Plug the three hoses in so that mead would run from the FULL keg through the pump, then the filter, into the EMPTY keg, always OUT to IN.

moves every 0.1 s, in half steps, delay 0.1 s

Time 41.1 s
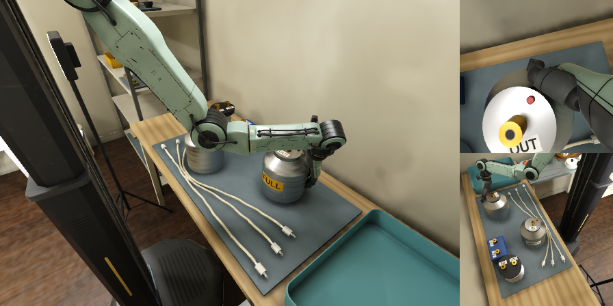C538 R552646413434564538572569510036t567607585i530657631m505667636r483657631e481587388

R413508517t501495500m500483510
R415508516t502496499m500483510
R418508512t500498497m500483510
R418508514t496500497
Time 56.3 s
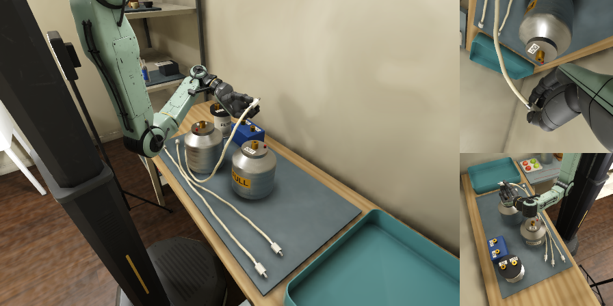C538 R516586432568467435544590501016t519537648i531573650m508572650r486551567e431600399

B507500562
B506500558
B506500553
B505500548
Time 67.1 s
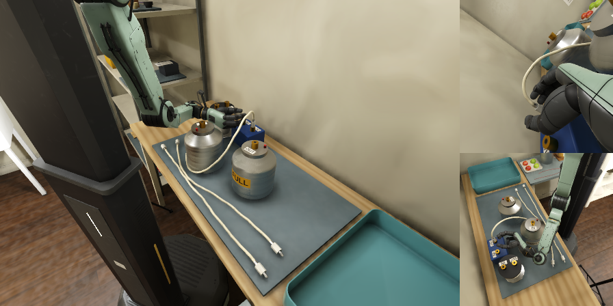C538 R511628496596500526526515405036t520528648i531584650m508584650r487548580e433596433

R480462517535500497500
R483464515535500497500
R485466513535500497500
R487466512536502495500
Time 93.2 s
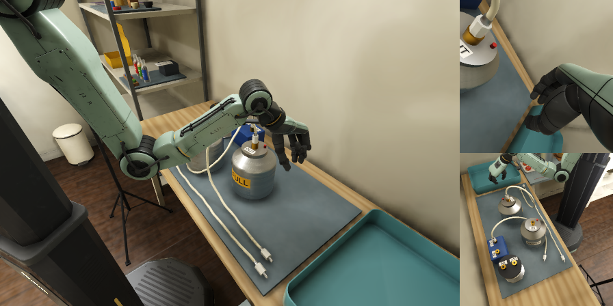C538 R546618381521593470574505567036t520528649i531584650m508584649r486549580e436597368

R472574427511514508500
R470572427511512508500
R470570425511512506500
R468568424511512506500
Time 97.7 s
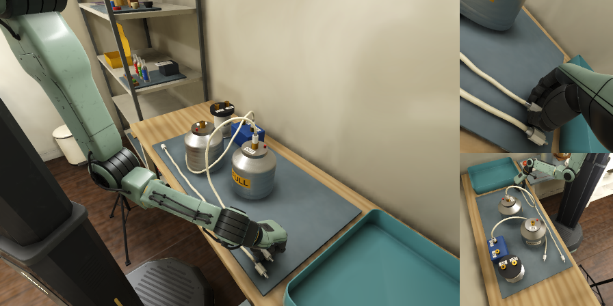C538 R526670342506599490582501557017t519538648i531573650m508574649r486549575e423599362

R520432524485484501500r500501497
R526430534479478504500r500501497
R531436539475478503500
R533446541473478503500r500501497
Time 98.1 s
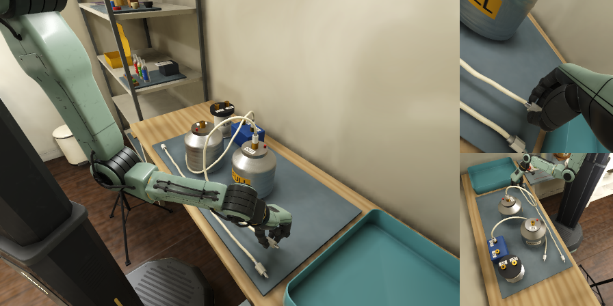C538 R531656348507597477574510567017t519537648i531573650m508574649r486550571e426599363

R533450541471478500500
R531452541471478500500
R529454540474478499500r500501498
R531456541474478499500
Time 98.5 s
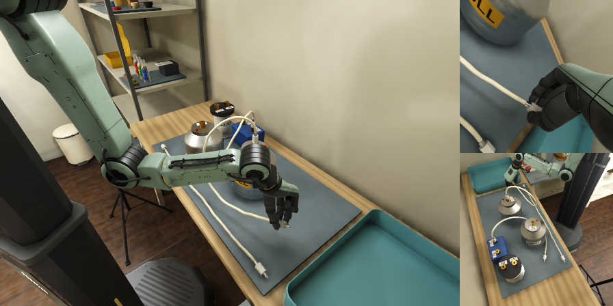C538 R538644356512590458562526574017t519537648i531573650m508574649r486551569e433598365

R531456541472478498500
R531456541472478498500
R529458540472478498500
R527458538472480498500
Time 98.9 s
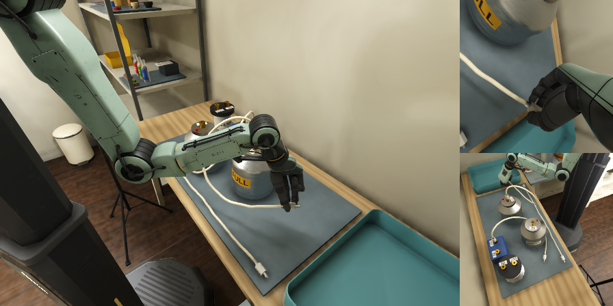C538 R545634364521579442550542576017t519537648i531573650m508574649r486551567e440596369

R527458538472480498500
R527460538471478500500
R526462536471478500500
R524462535473478501500
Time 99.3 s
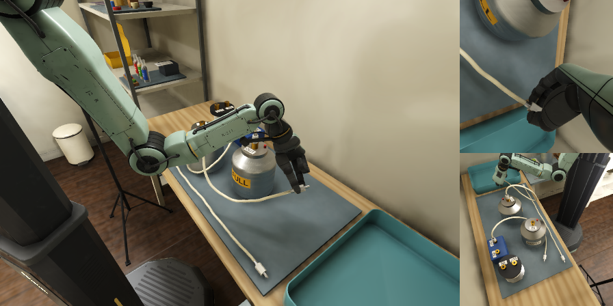C538 R552625372532564431537559572017t519537648i531573650m508574649r486551567e447594374

R521462537473478501500
R521460537471478500500
R519462536471478500500
R517464538471478500500
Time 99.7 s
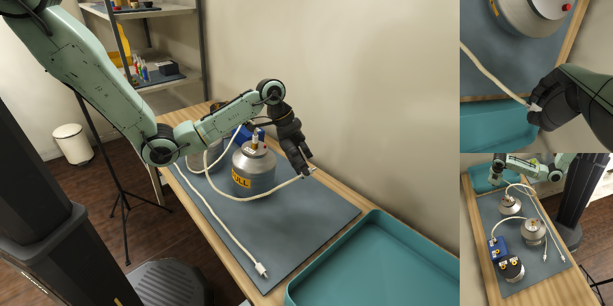C538 R557616379544549425526574563017t519537648i531573650m508574649r486551567e452591380

R515464538471478500500
R513464537471480500500
R511464539471480500500
R508464540471478500500
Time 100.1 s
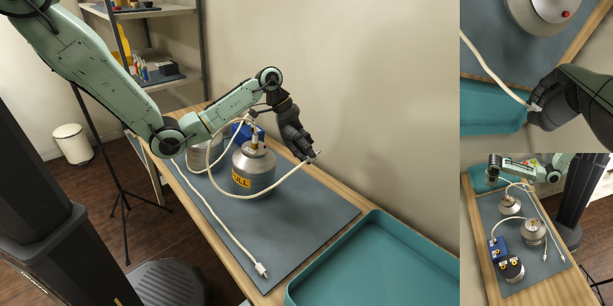C538 R561607387556532424516586548017t519537648i531573650m508573649r486551567e454589387

R504466542471478500500
R504466542471480500500
R502466543469480500500
R498468542469480500500
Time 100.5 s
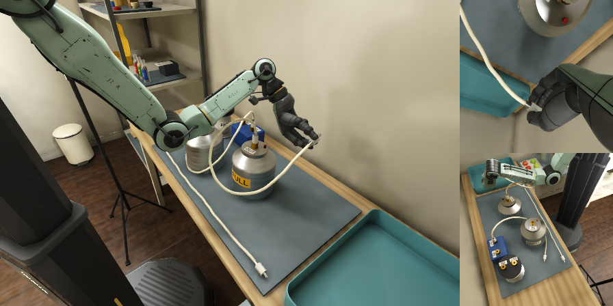C538 R563598397568516429509595530017t519537648i531573650m508573649r486551567e454587392

R495470544471480500500
R493470544471480500500
R489472545469480500500
R487476544471480500500
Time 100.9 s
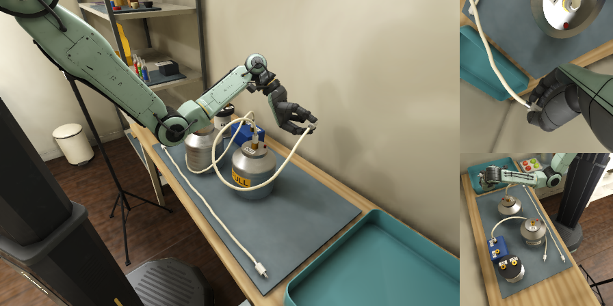C538 R562591407579501438505599509017t519537648i531573650m508573649r486551567e452587397

R488480538475484501500
R490484531480488500500
R495492517488492500500
R497498505
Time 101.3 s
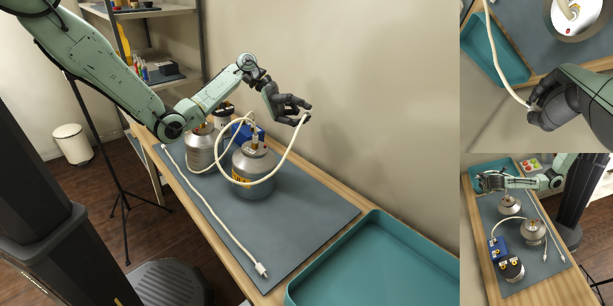C538 R560587415585492448505600492017t519537648i531573650m508573649r486551567e450587399

hold
hold
hold
hold
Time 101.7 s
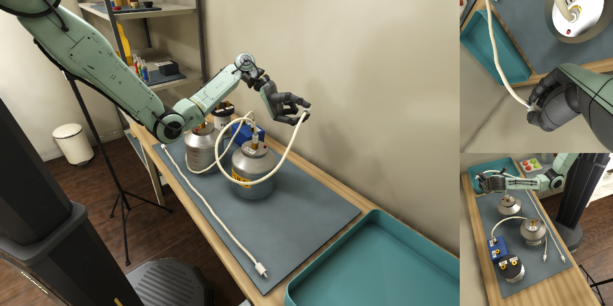C538 R560587416586492449505600491017t519537648i531573650m508573649r486551567e450587399

B503500502
B514500506
B528500512
B539501517
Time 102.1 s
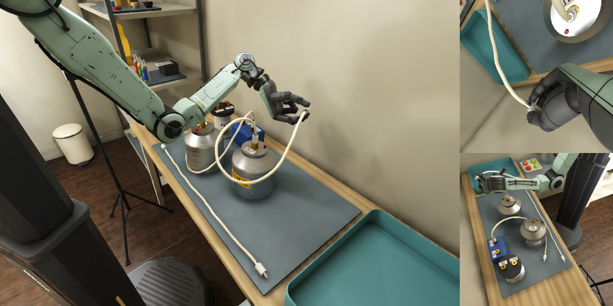C538 R560586420586492450505600492017t519537648i531573650m508573649r486551567e451587406

B546501520
B548501520
B546501519
B538501516
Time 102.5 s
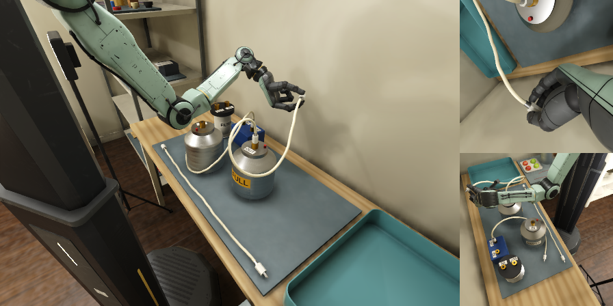C538 R563587450589492455505599491017t519537648i531573650m508573649r486551567e455587428

B525500511
B511500504
hold
hold
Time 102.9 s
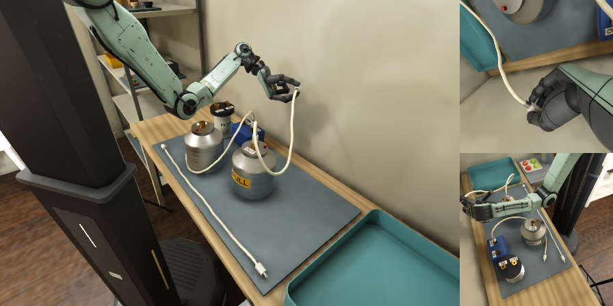C538 R564587463590491457505599491017t519537648i531573650m508573649r486551567e456587435

hold
hold
hold
hold
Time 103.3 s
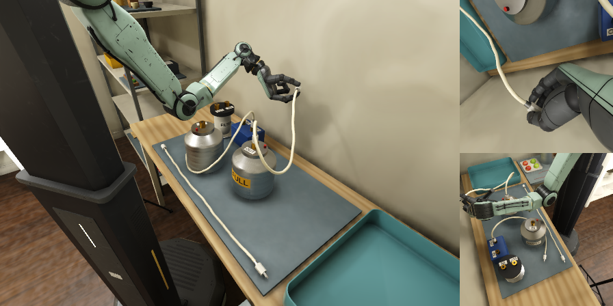C538 R564587462590492458505600492017t519537648i531573650m508573649r486551567e456587435

hold
hold
hold
hold
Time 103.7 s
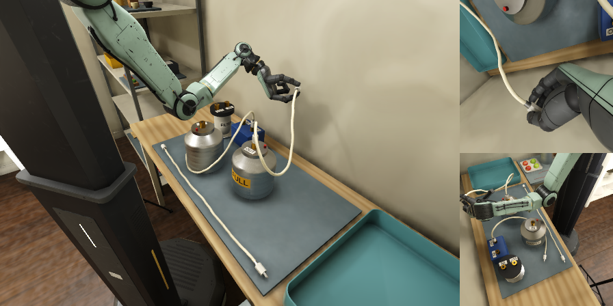C538 R564586462590492458505600492017t519537648i531573650m508573649r486551567e456587435

hold
Ri499492498
hold
hold
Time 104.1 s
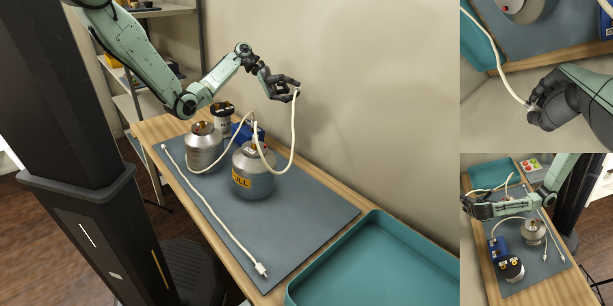C538 R564587462590492458505600492017t519537648i531573650m508573649r486551567e456587435

hold
hold
hold
hold
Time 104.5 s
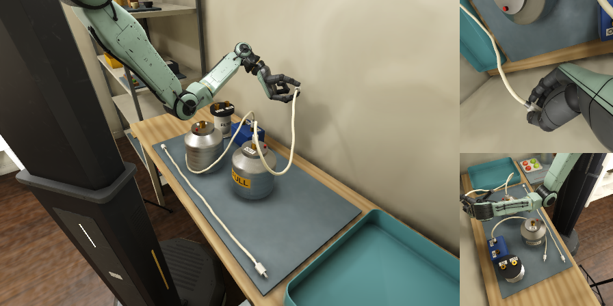C538 R564587462590492458505600492017t519537648i531573650m508573649r486551567e456587435

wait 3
R495500503
R477502524494496501500
R456506548487492502500
R448510559480488500500
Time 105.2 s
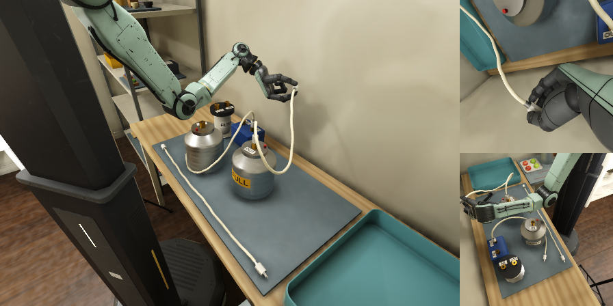C538 R559587467592490461505599487017t519537648i531573650m508573649r486551567e453588436

R449514561473482501500
R452516556469480502500
R457514551467480500500
R460516549467480500500
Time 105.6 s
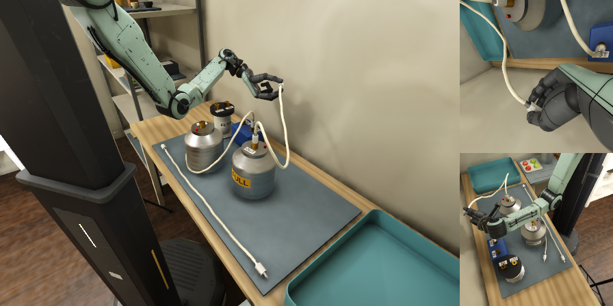C538 R549590481596484477508594466017t519537648i531573650m508573649r486551567e447589438

R458516549469480500500
R456516548469480500500
R456516546469480500500
R457516542469480500500
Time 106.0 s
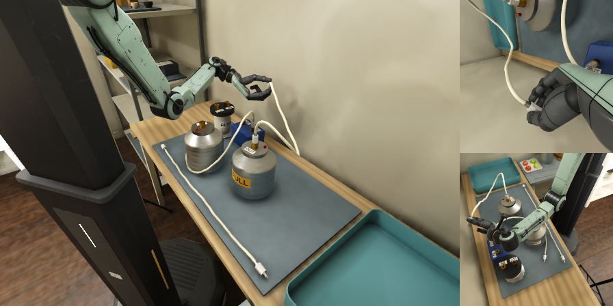C538 R539594492598481496514584447017t519537648i531573650m508573649r486551567e441590439

R458518539467480500500
R458522537468480498500
R455526534468480498500
R451530529468480496500
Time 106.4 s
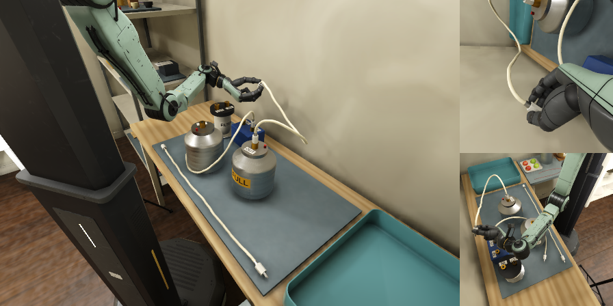C538 R530599502597482516524568431017t519537648i531573650m508573649r486551567e436592437

R450538525468482496500t500514496
R447548518469482494500
R447556512469482492500
R450562504469482492500
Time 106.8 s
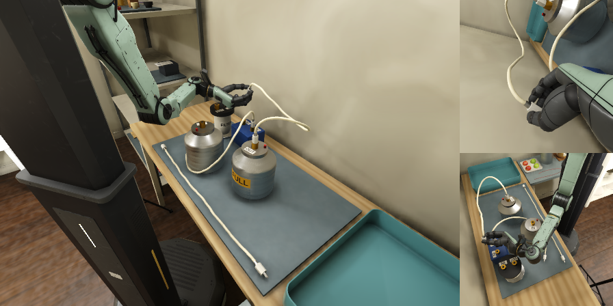C538 R519607507594484531535551422017t519537648i531573650m508573649r486551567e432593434

R455560501469482492500
R464558495469482494500
R476552495466482495500
R491544492466484497500
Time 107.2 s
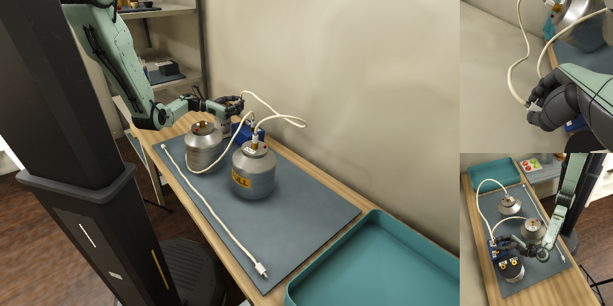C538 R510621507587489547548529417017t519537648i531573650m508573649r486551567e428595429

R505536493466484497500
R518530493465486499500
R524526494467490500500
R521532496476492499500
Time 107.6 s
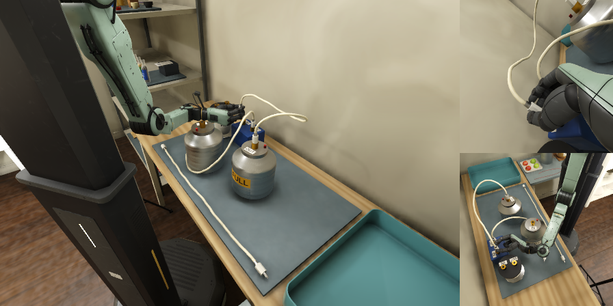C538 R512630506581503558558504419017t519537648i531573650m508573649r486551567e428597422

R517534495484496501500
R511522498492498500500
hold
hold
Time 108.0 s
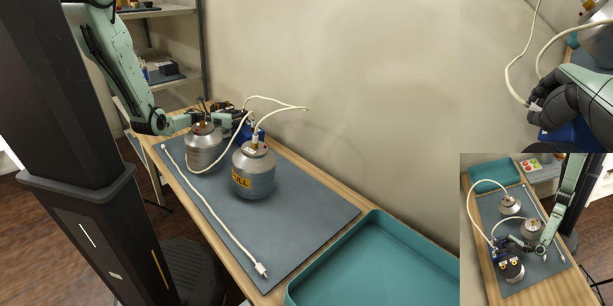C538 R515635506580508560560498420017t519537648i531573650m508574649r486551567e429597423

hold
hold
hold
Rt502514496m499493497
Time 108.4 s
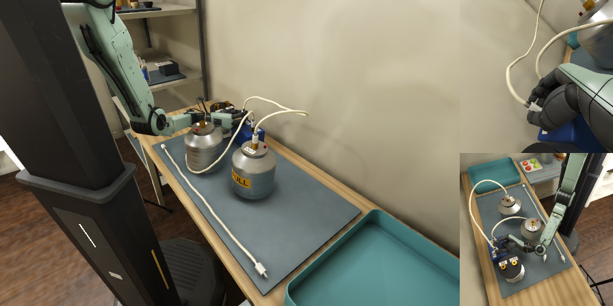C538 R515635506580508560560498420017t519537648i531573650m508573649r486551567e429597423

hold
R500502500500500502500t503520494i499488496m499491496r500500501
R500506500503502505500t504533487i497482493m499485493
R498510500505502507500t505539483i496479491m499482491
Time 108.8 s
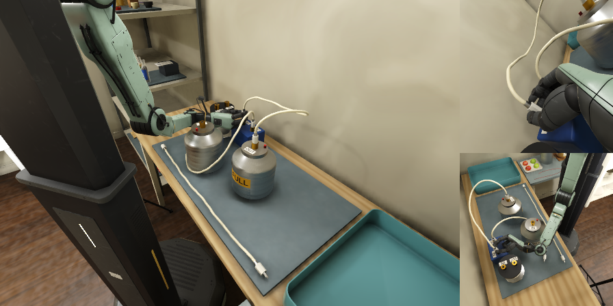C538 R515635506580509560560500420016t519538648i532573650m508573649r486551568e429597423

R498510500t505540483
R500510498i496479492
R500510498t505539483i497478491r500500499
R500512500
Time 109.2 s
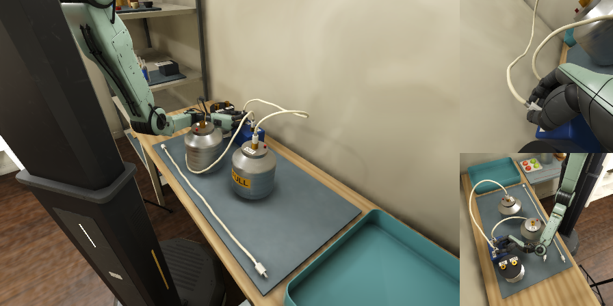C538 R515637506580509559559502420015t520539648i531574650m507572649r486551568e429597423

R500514500498500502500
R500516500
R500518500
R500520500496500501500
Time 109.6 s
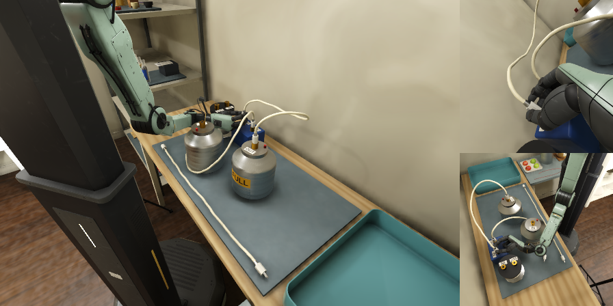C538 R515637506580509559559502420015t522539648i533574651m507572649r486551567e429597424

R500522500t502539482
R500524502495498503500
R500524502493498503500
R498526502492500500500
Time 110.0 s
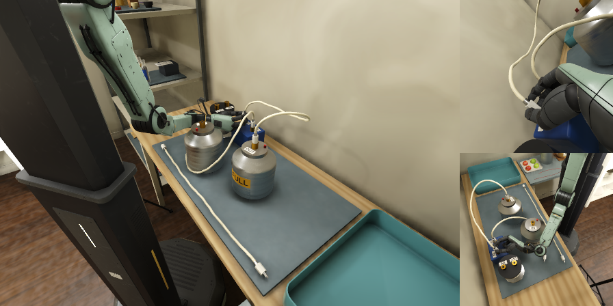C538 R515638506580510559560500420014t526541648i534577651m507572648r486551567e429596425

R497528504492500500500
R497530505492498500500
R495532505492498500500
R495534503492498500500
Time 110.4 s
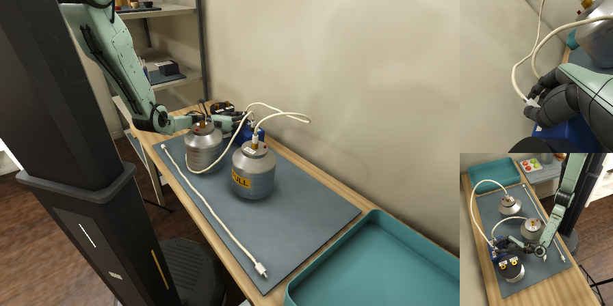C538 R515639506580510559559495420013t531544647i535581652m507572648r486551567e430596427

R495536503492498500500
R495534503t492532484
R495532505493500503500
R493528505495500503500
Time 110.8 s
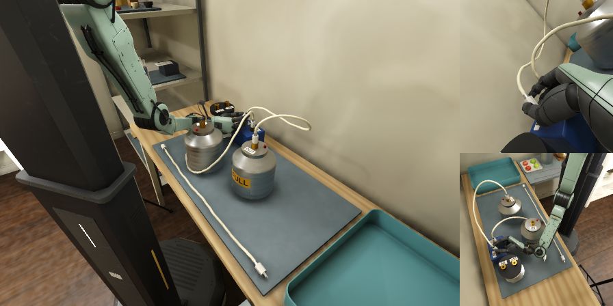C538 R515641506581511558559492420010t537548645i535585652m507569647r486551567e431595429

R493518503501498504500
R496508501507498507500
R496500501507498505500
R494496501505500503500
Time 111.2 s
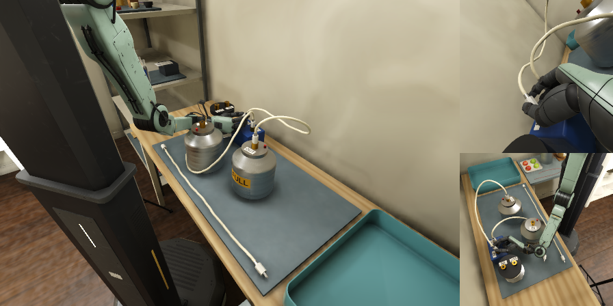C538 R515640506580511559560497420010t536547646i534584652m507569647r486551567e429596426

R496500501
R500504502t492531485i494469489m500488494
Rt492530486i494471490m500489495
Rt492532484i494469489m500488494
